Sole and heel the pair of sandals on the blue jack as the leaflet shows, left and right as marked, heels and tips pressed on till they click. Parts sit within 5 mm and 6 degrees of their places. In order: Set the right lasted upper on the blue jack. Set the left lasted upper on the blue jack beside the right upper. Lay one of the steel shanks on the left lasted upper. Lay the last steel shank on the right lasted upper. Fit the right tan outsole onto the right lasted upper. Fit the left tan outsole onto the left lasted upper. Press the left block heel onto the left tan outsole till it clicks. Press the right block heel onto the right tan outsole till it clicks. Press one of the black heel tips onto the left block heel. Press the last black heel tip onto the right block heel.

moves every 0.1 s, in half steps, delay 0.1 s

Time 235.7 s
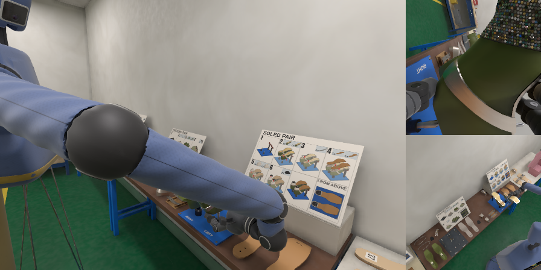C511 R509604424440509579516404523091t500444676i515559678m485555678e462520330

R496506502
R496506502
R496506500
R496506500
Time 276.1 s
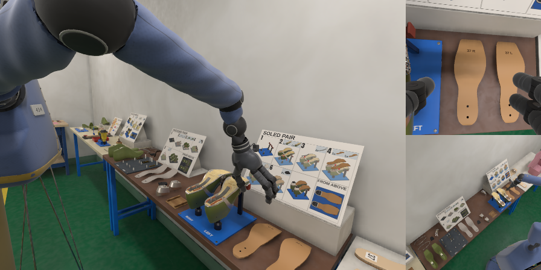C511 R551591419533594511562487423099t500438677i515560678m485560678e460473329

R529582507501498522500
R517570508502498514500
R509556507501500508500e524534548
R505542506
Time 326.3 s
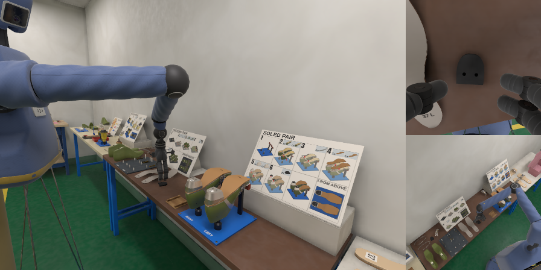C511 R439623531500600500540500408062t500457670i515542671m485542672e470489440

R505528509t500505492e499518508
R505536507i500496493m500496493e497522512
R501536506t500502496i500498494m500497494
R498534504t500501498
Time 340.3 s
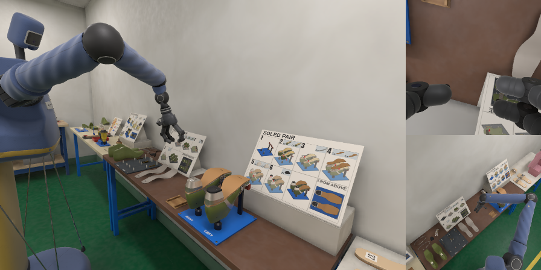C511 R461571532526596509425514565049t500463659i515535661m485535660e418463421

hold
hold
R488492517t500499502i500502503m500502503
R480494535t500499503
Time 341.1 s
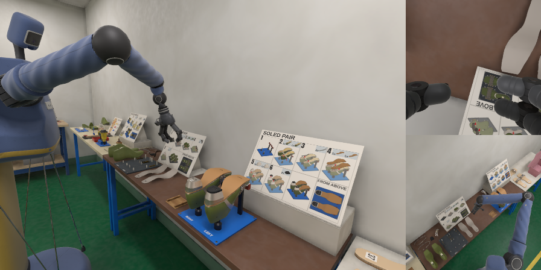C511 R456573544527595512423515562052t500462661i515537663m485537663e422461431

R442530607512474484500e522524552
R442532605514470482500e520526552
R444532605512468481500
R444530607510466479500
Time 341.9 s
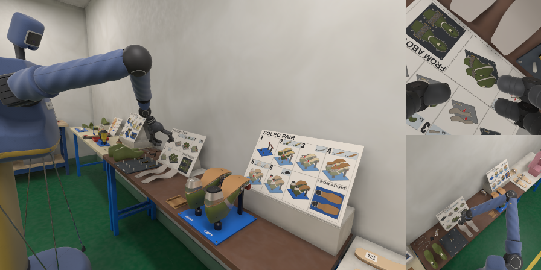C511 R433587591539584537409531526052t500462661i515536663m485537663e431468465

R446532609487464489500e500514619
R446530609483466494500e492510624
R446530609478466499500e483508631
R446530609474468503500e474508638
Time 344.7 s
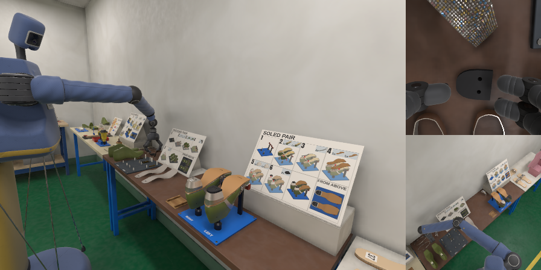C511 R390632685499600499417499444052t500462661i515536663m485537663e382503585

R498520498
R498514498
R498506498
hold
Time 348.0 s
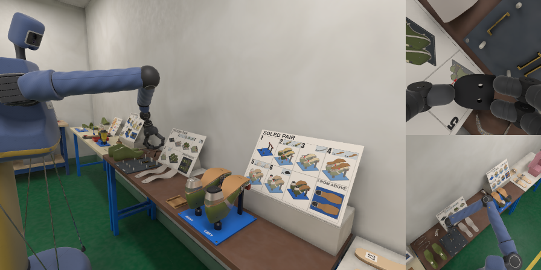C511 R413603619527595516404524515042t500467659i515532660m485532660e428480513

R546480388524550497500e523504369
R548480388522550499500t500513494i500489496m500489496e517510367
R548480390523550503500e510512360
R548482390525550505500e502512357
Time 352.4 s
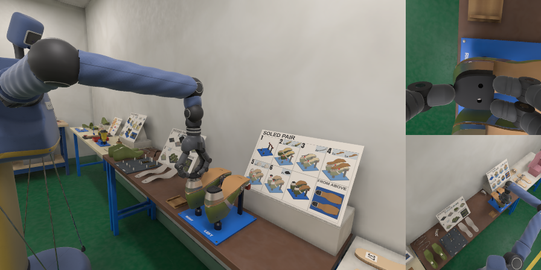C511 R490587450500600501575500566042t500467659i515531661m485531660e403482388

R496510500
R496510500
R496512500
R496514500
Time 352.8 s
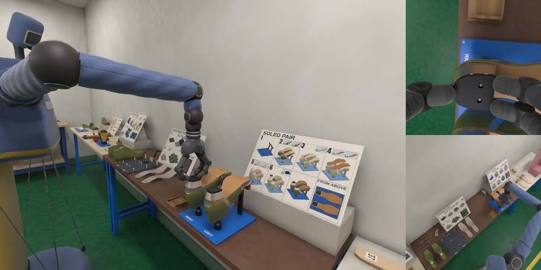C511 R490590450500600501575500566042t500467659i515531660m485531660e403483388

R496520500
R498524500
R498526500500500502500
R498526498
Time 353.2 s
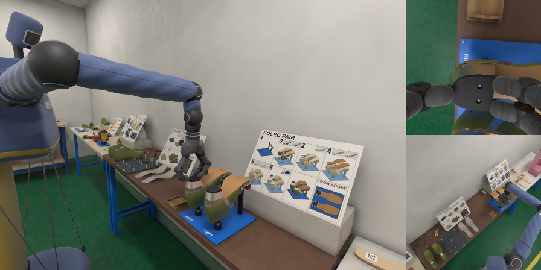C511 R490591450500600501575499566043t500466658i515531659m485531659e404484388

R496524498e505502506
R496514498
R496504498
R496498498
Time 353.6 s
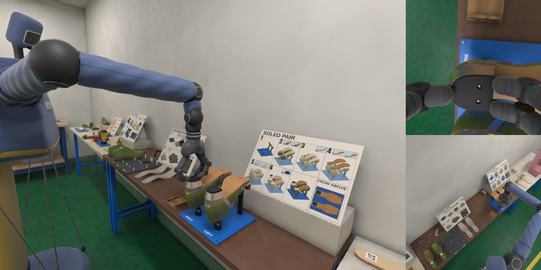C511 R490591450500600501575499566043t500466658i515530659m485531659e404483389

R494494499
R494492501
Rt500517493m500486495
hold
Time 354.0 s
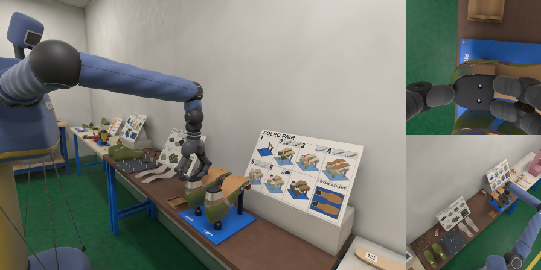C511 R490591450499600501575500566042t500467659i515531660m485531660e403483388

hold
R496496500t500508497i500493498m500492498
R496498500t500500499i500499500m500499500
Rt500498500i500501500m500501500
Rt500497500i500503500m500503500
Rt500495500i500505502m500505503
Rt500495502i500505504m500506505
Rt500498502i500503502m500504504
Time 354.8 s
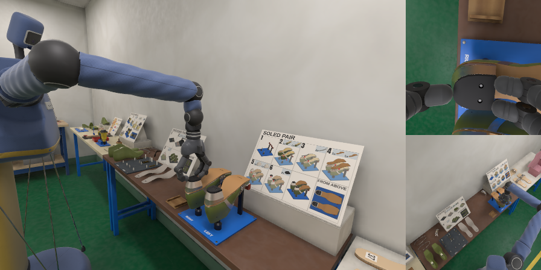C511 R490591450499600501575500566047t500464659i515534661m485534661e403483388

Rm500500501
Rm500499499
Rt500500501
R496496502
hold
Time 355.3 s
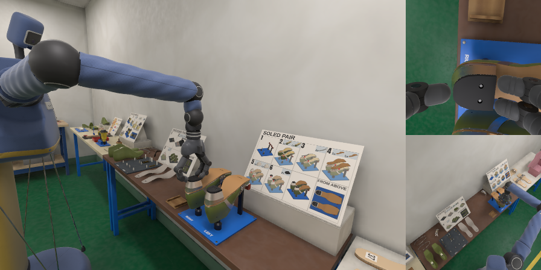C511 R490591450499600501575500566053t500462662i515537663m485537663e403483388

R496496502
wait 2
R496478500t500499503i500504507m500504506
R496458500t500491513i500508513m500508513
R496442500t500482514i500517513m500517513
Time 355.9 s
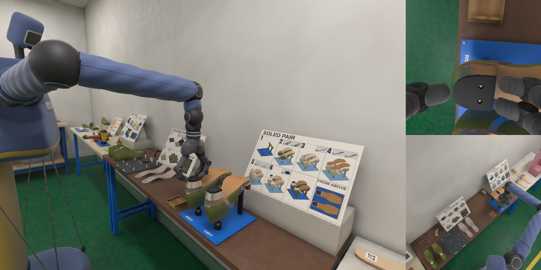C511 R490588450499600501575500566057t500461664i515540667m485540667e403482388

R494434501500500498500e496476500
R490432501499500492500e489470493
R484430504496500482500e470482469
R480434504495500472500e463500458
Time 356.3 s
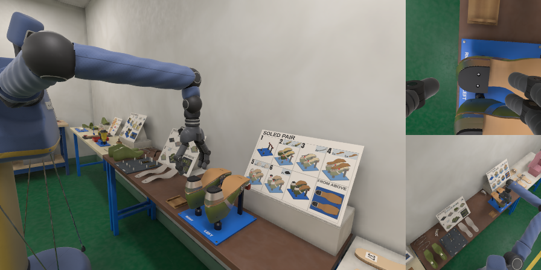C511 R490576450502600501575497566088t500444677i515554678m485554678e401478386

R479444506494502468500m500501500e461514454
R477456507496502466500e458522452
R477464509496500468500
R475466509497500472500
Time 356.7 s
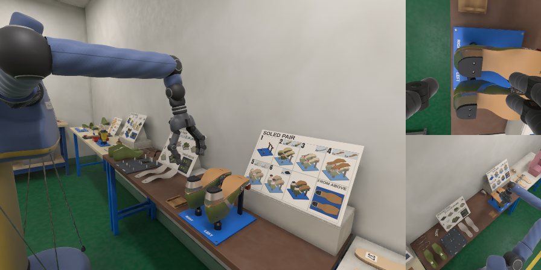C511 R486564451525597498573482566089t500443677i515555678m485555678e391480375

R475470509497500476500
R473474509498500480500
R473476511498500486500
R479482510e491498493
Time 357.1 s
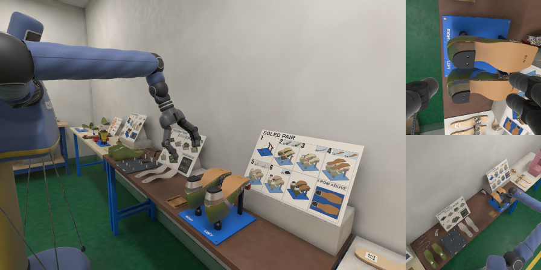C511 R482558453543590496568470566089t500443677i515555678m485555678e385484369

R489490505498500498500
hold
R496498500500500500500
hold
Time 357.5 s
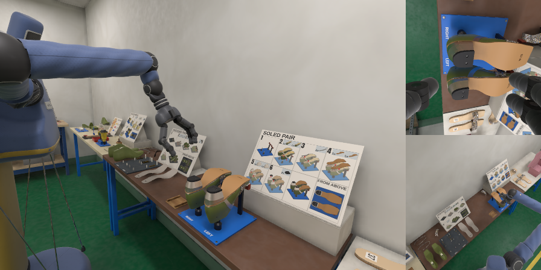C511 R479556454546589495567469567089t500443677i515555678m485555678e384483368

hold
hold
hold
hold
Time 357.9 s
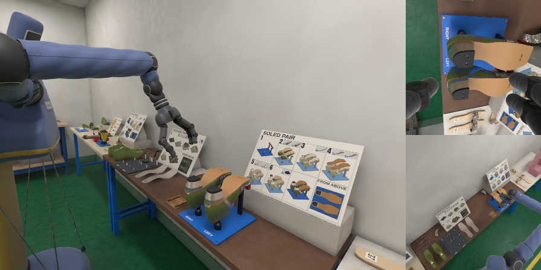C511 R479556454546589495567469567089t500443677i515555678m485555678e384484368

hold
hold
hold
hold
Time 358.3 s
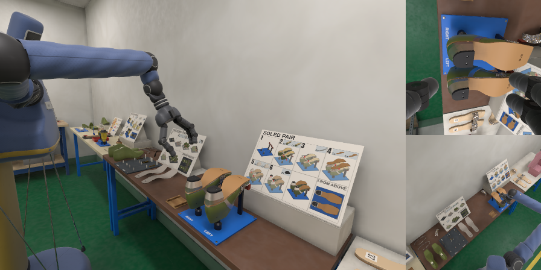C511 R479556454546589495567469567089t500443677i515555678m485555678e384484368

hold
hold
hold
hold
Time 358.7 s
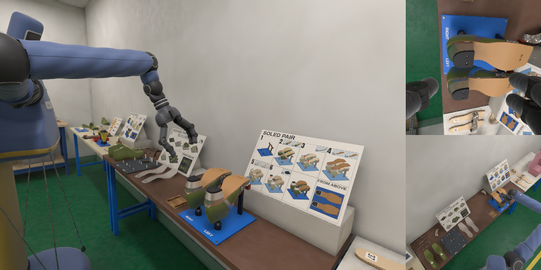C511 R479556454546589495567469567089t500443677i515555678m485555678e384484368

done
